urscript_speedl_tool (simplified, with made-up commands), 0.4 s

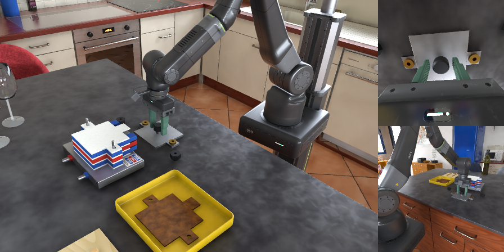R -82 600 938, 0 100 -1, -67 0 74, 50. Base. Camera 628, 2 53 85, 100 -4 0

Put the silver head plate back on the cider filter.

speedl(in_tool([0.000, -0.001, 0.001, -0.02, 0.00, 0.00]), a=5)
rq_move(255)
set_base([0.000, 0.000, 0.000])
